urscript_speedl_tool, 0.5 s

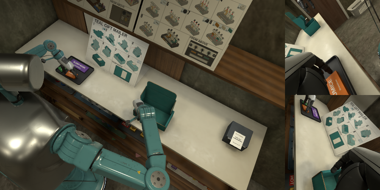R 19 1013 520, -1 100 3, -21 -4 98, 33, tips 15 14 125, 15 80 125, 6 43 74. L -415 1124 849, 0 100 0, -90 0 44, 55, tips 15 1 125, 15 -95 125, 6 -44 75. Base. Camera 1945, 4 85 53, 100 -5 0

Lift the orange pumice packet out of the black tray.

speedl(in_tool([0.000, 0.000, 0.000, 0.00, 0.00, 0.00]), a=5) # right
rq_move(167) # right
set_thumb([0.000, 0.000, 0.000]) # right
set_index([0.000, 0.000, 0.000]) # right
set_middle([0.000, 0.000, 0.000]) # right
speedl(in_tool([-0.001, 0.000, 0.004, 0.00, 0.00, 0.00]), a=5) # left
rq_move(141) # left
set_thumb([0.000, -0.022, 0.000]) # left
set_index([0.000, 0.021, 0.000]) # left
set_middle([0.000, 0.000, 0.000]) # left
set_base([0.000, 0.000, 0.000])
